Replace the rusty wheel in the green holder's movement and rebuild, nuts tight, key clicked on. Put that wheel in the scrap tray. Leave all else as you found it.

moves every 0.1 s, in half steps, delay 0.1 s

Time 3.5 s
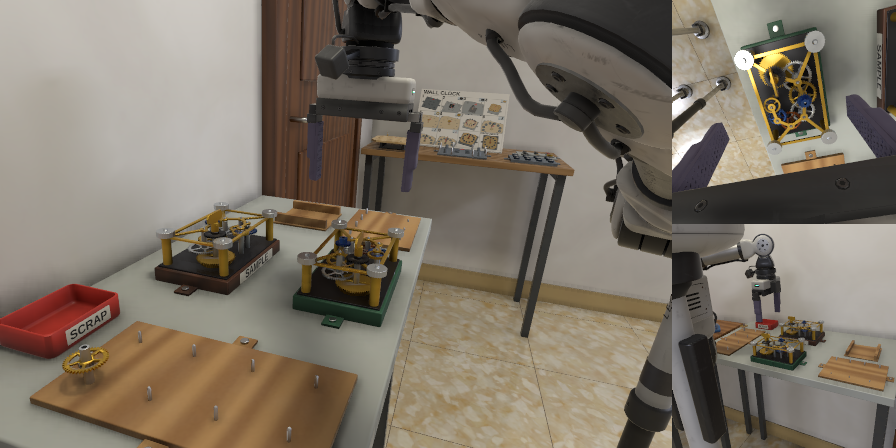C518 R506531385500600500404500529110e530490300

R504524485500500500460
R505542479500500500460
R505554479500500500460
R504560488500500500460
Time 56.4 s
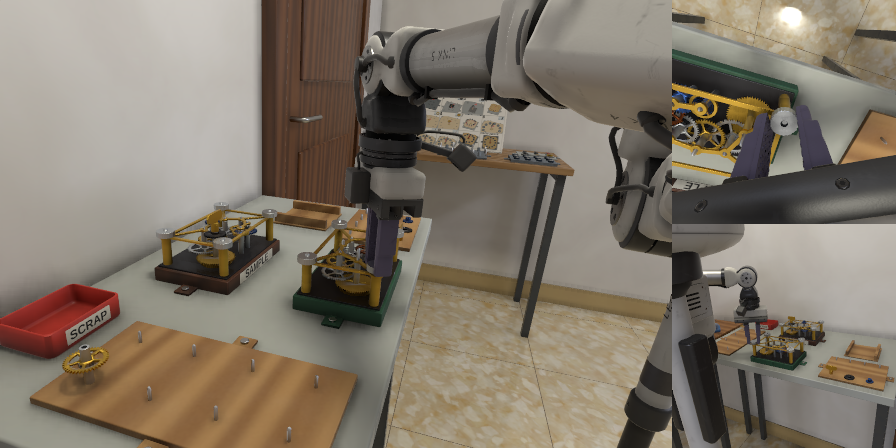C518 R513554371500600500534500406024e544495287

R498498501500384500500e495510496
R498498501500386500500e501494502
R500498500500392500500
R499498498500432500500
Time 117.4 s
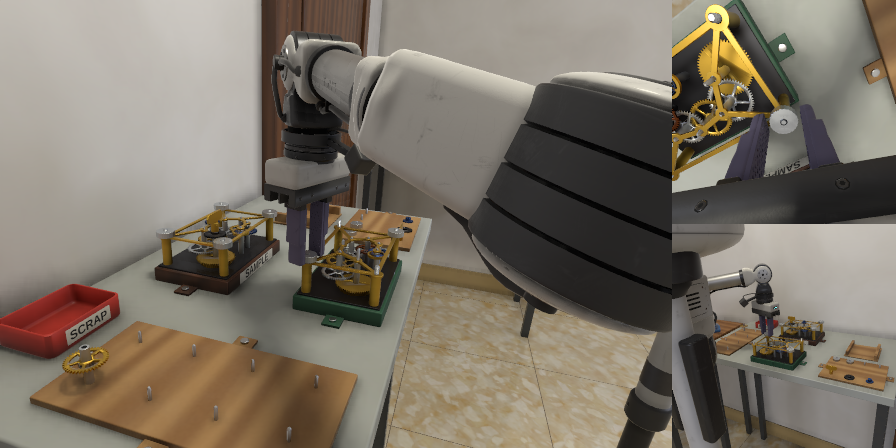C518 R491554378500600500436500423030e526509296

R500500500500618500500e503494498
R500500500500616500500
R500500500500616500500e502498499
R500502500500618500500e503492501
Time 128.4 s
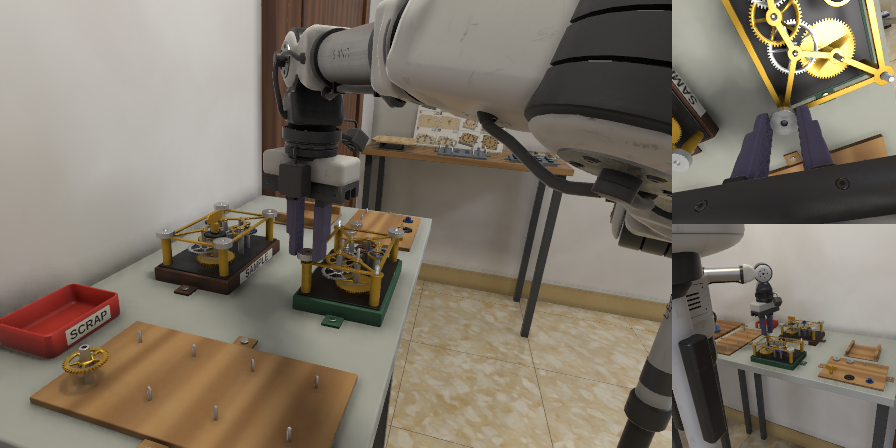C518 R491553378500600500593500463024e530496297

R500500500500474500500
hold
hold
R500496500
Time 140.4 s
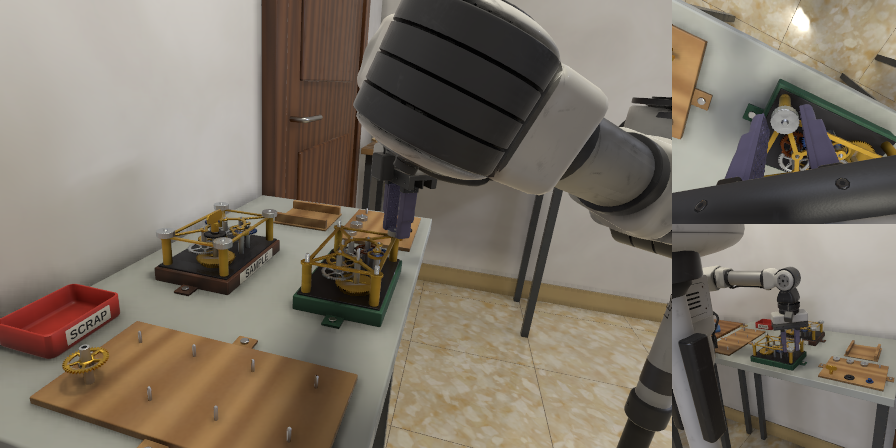C518 R524554407500600500529500404030e513499317

R500500500500614500500
R500500500498614501500
R500500500498614501500e492520506
R500500500500614500500e497512502
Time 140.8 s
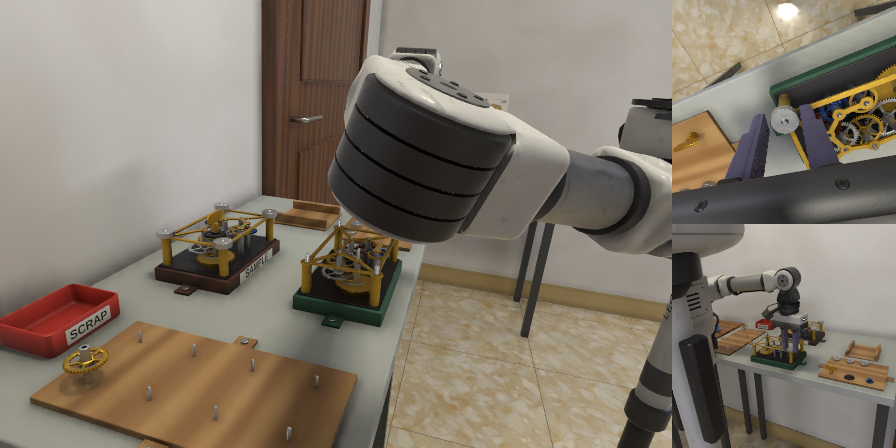C518 R523554407500600500448500415030e510509319

R500500500500614500500e503492498
R500502500500614500500
R500500500500612500500e502496499
R500500500500614500500e501496502
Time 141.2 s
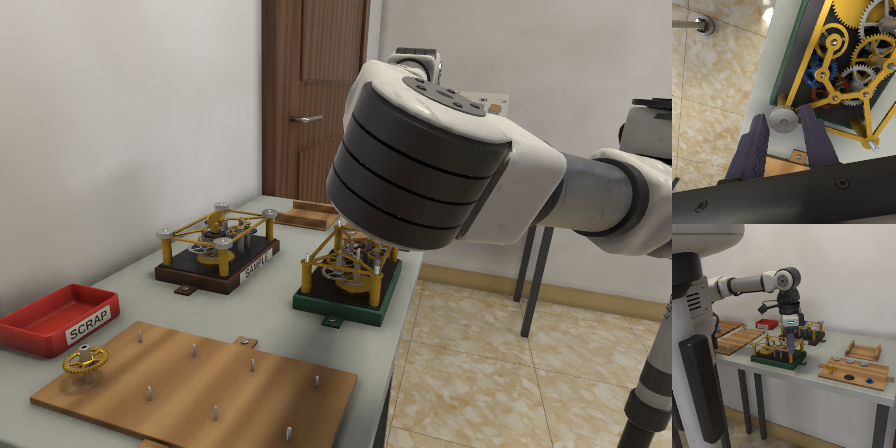C518 R523555407500600500401500483030e509511319

R500500500498614501500e502490499
R500500500500614500500e500502500
R500500500500614500500e498508501
R500500500500614500500e500500500
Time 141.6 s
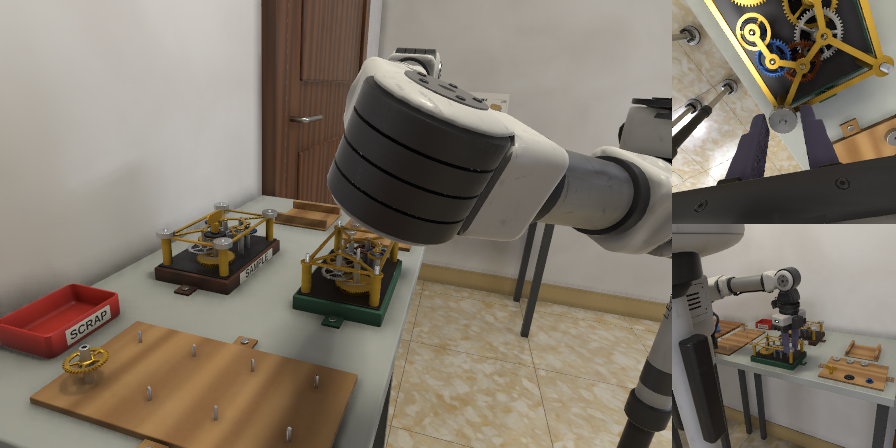C518 R523554407500600500422500562030e509510319

R500500500498614501500e499498503
R500500500498614501500e500496500
R500500500500614500500e498508501
R500500500500612500500e502496499
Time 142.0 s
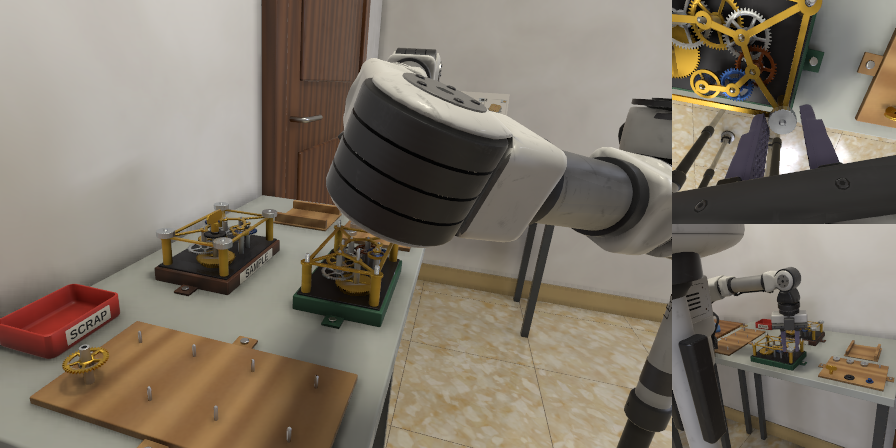C518 R523555407500600500495500600030e509510319

R500500500500612500500e500502500
R500500500498614501500e502490499
R500500500498614501500
R500500500500614500500e493524504
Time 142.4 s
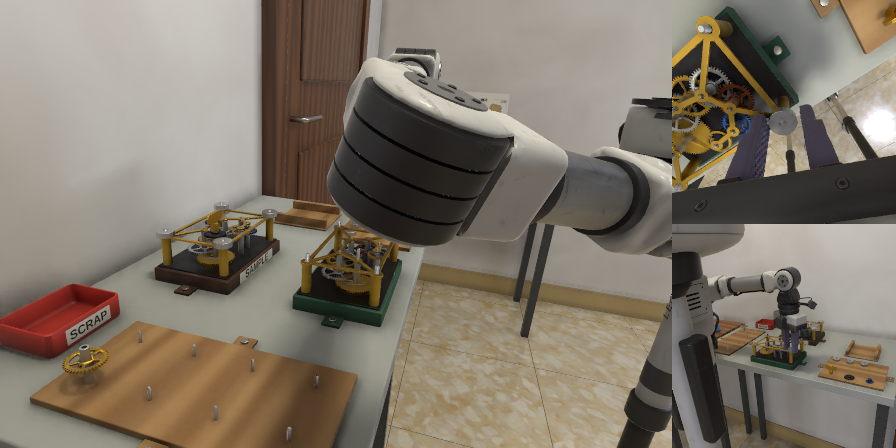C518 R523554407500600500571500570030e509510319

R500500500500606500489
R500500500500566500500
R500500500500524500500
hold
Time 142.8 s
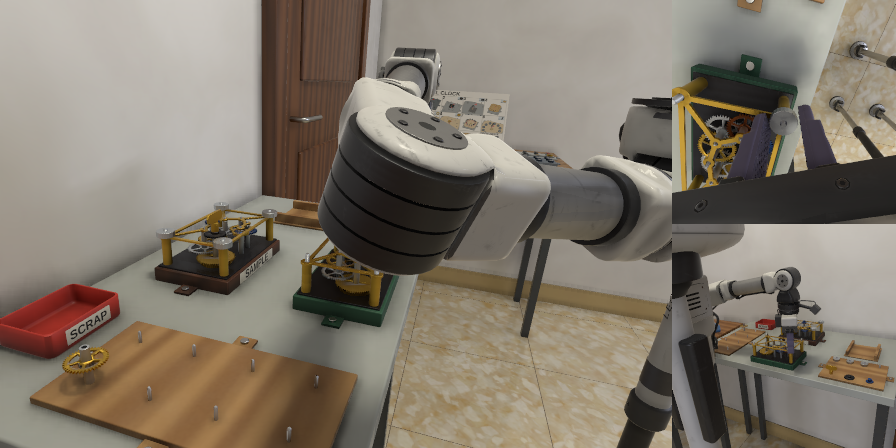C518 R523554407500600500599500517024e508515320

hold
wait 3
R500500500500454500500
R500500500500406500500
R502500499500388500500
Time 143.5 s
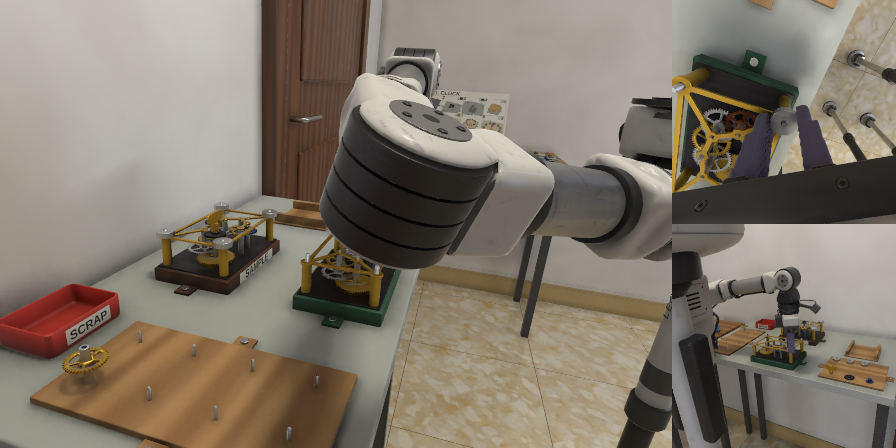C518 R523554407500600500592500539024e508514320

R502500499500388500500
R502500499499386498500
R502500499499386498500
R503500501500386500500e521442495
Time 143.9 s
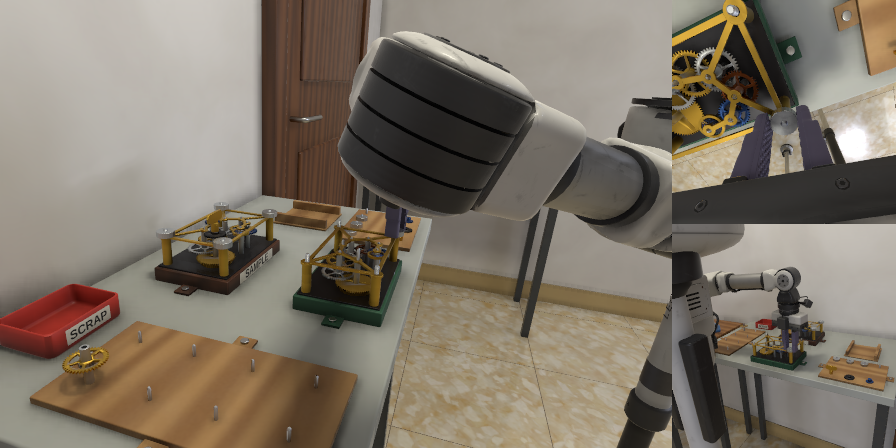C518 R523554407500600500532500595024e511505318

R503500501500386500500
R503500501502386499500e509480499
R501500502502388499500e504492499
R501500502502388499500e500502500
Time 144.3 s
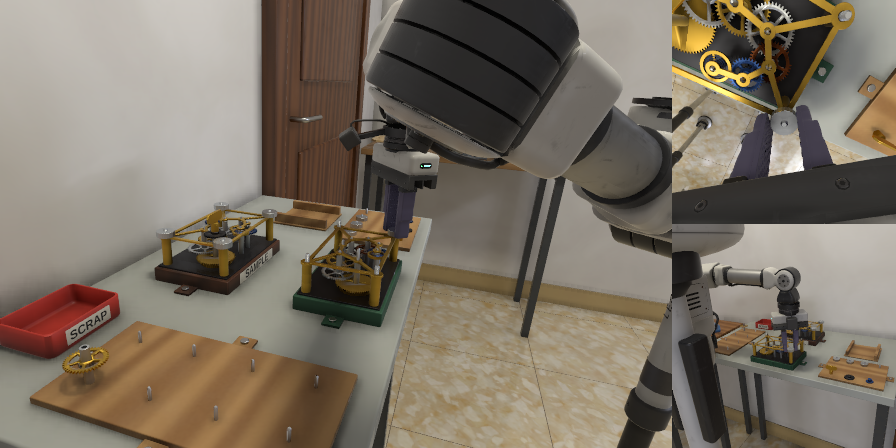C518 R523554406500600500451500587024e515495317

R502500503502386499500e499504498
R502500503502386499500e497506499
R502500503503386501500e502498499
R501500504501386502500e499500498
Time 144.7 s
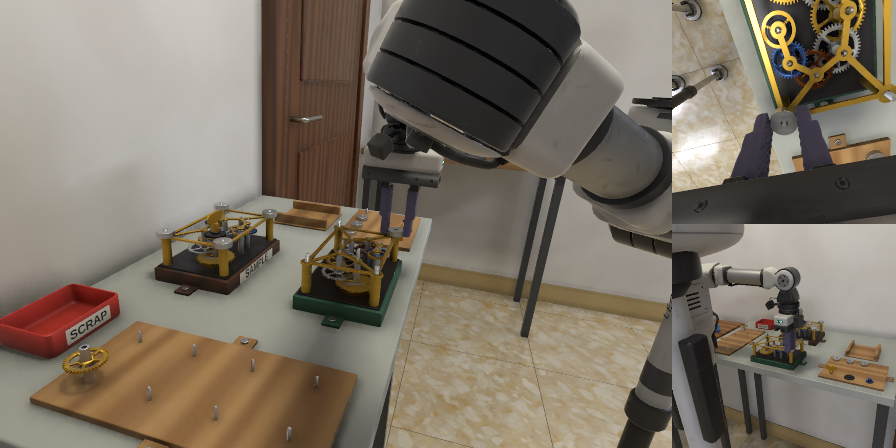C518 R523554406500600500402500521024e515495317

R499500503500386500500e497506502
R499500503502386499500e499502503
R499500503503386501500e497508499
R499500503501386502500e502496499
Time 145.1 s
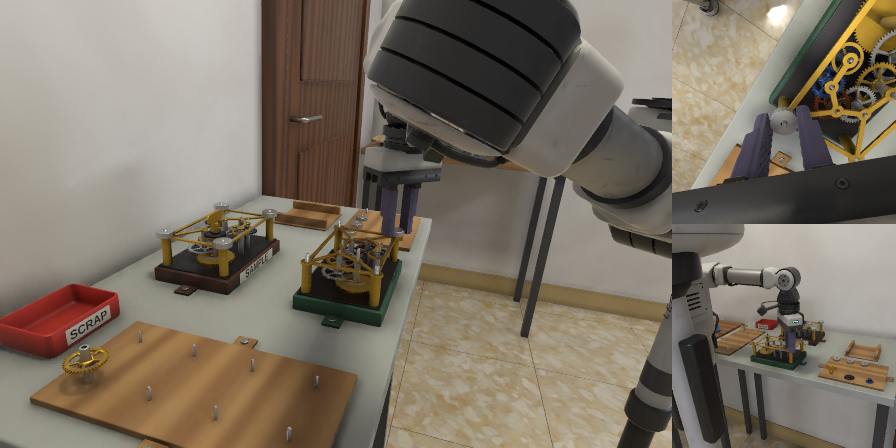C518 R524554406500600499420500441024e515495317

R499500503501386502500e498502501
R499500503501386502500e500500500
R498500501500388500500e498502501
R498500501500386500500e503494501
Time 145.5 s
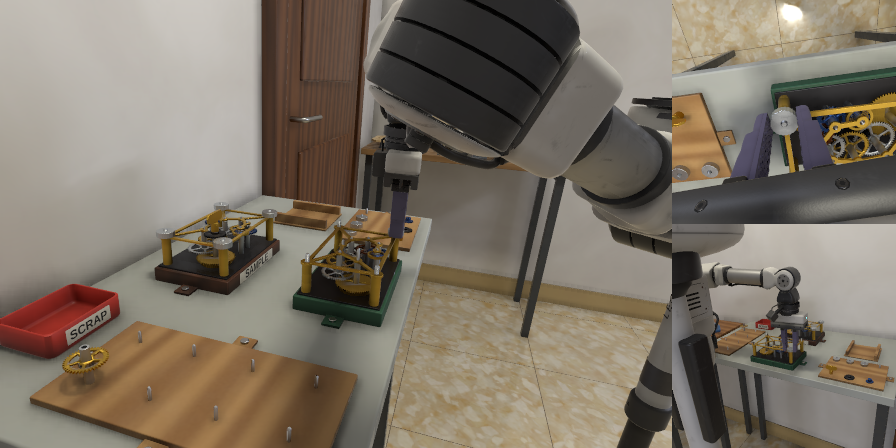C518 R524554407500600500491500400024e515495317

R498500501501386502500e500500500
R498500501501386502500
R498500501500394500510e514466500
R498500501500432500506
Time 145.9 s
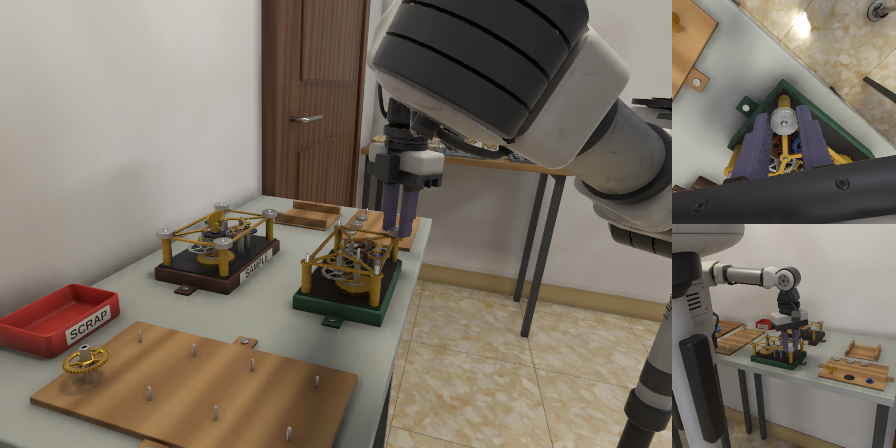C518 R524554407500600500568500427024e516493317

hold
hold
R500500500500500500500
hold
R500500500500508500500
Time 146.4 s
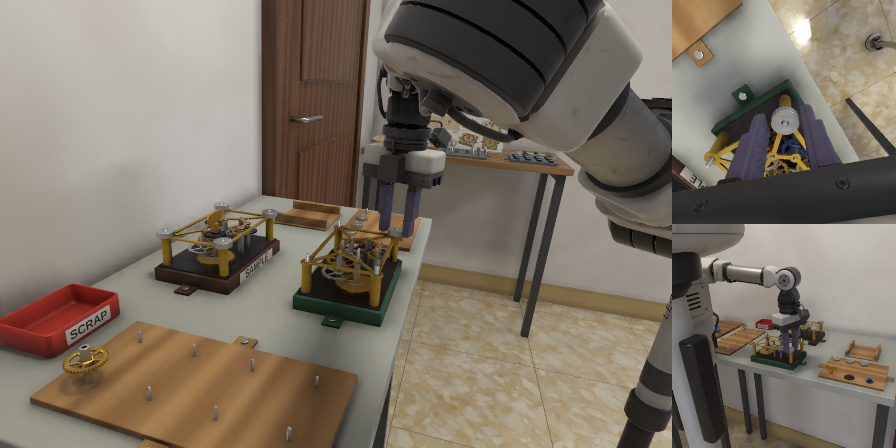C518 R523554407500600500581500442030e517490317

R500500500500548500500
R500500500500590500500
R500500500500610500500e477554501
R500500500500612500500
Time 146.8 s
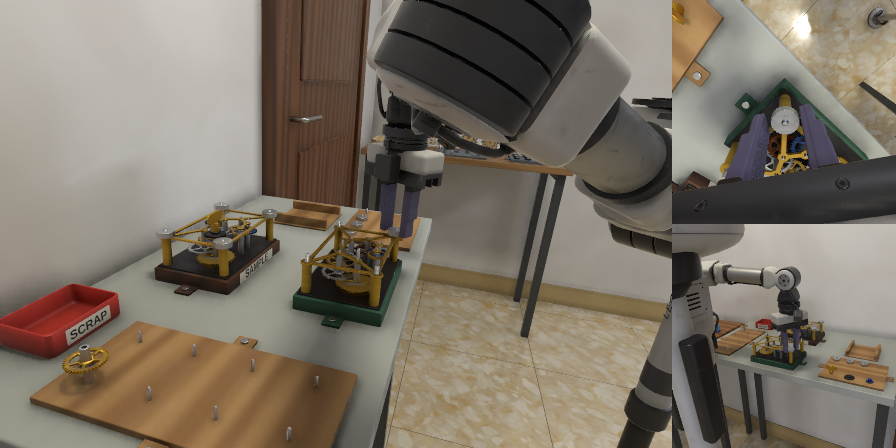C518 R523554407500600500557500418030e515494317

R502500499500614500500
R500500500500614500500e481552508
R500500500500614500500
R500502500500614500500
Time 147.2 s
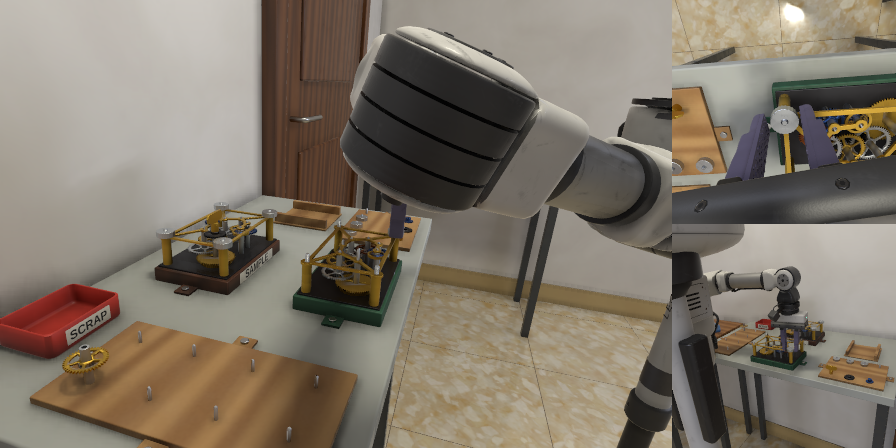C518 R523554407500600500477500403030e511506318

R500500500500614500500e497508502
R500500500500614500500e502494499
R500500500500612500500e503490498
R500500500500612500500
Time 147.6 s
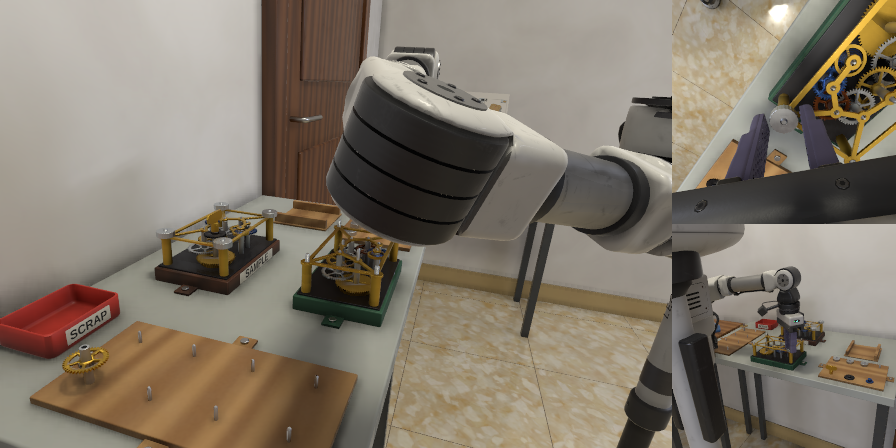C518 R523554407500600500412500453030e509510319

R500500500500614500500e500498500
R501500502500614500500e499500498
R500500500501614502500e505488497
R500500500500614500500
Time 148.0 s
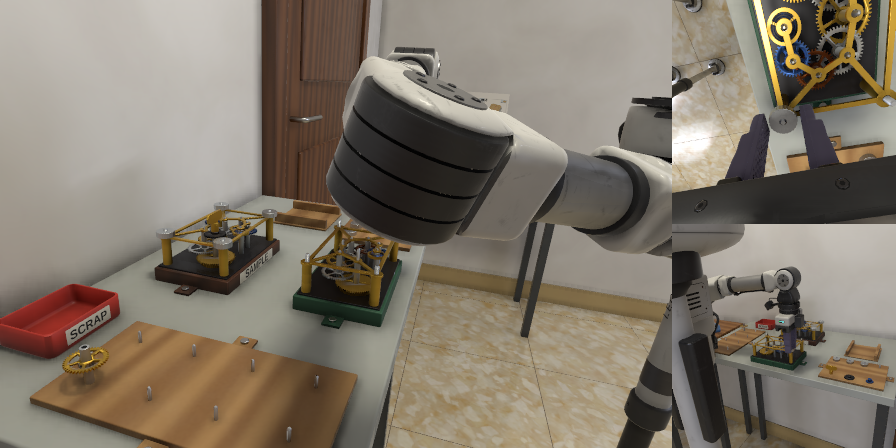C518 R523554407500600500406500534030e509510319

R500500500498614501500e498500501
R500500500500614500500e499502503
R500500500500614500500e503490498
R500500500500614500500e500500500
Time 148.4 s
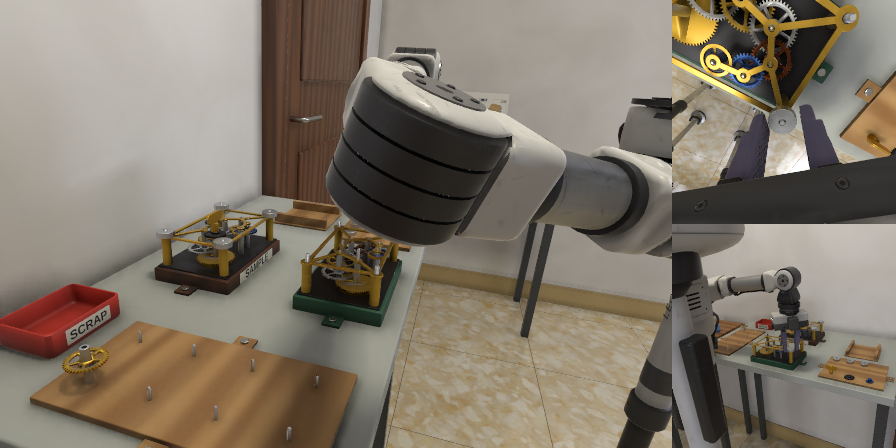C518 R523554407500600500464500593030e509510319

R500500500498614501500e498502504
R500500500500614500500e500502500
R500500500500614500500e502496499
R500500500500614500500e502496499
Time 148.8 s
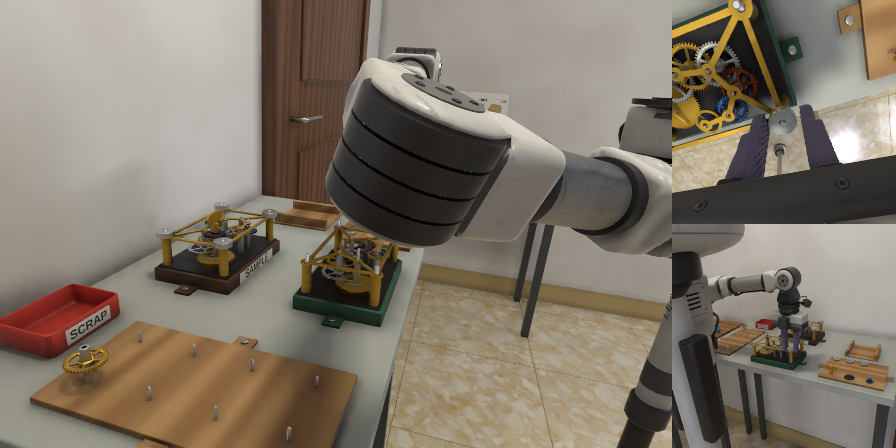C518 R523554407500600500546500589030e509510319

R500500500498614501500
R500500500500606500489
R500500500500566500500
R500500500500524500500
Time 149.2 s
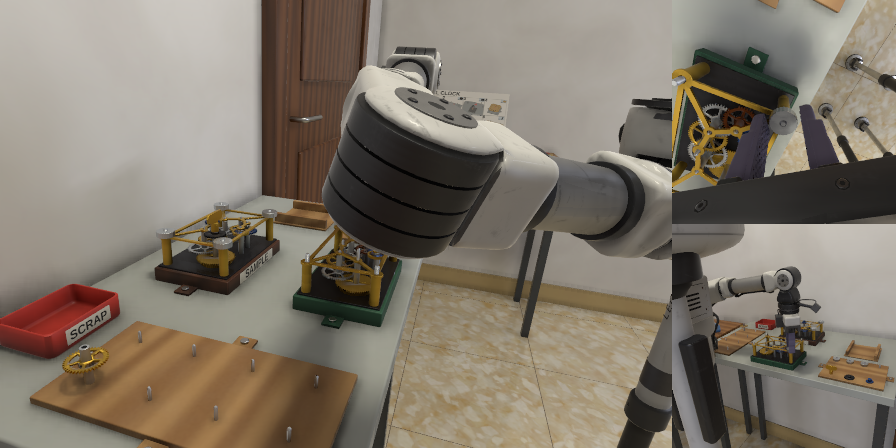C518 R524554407500600500596500526030e508514320

hold
R500500500
hold
hold
R500500500500452500500
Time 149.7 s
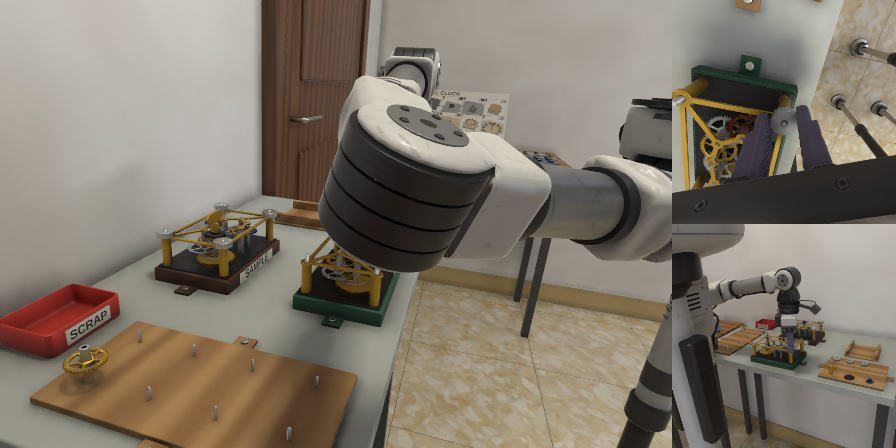C518 R523554407500600500599500516024e508515320

R500500500500406500500
R500500500500388500500e515450490
R500500500500386500500
R500500500500386500500
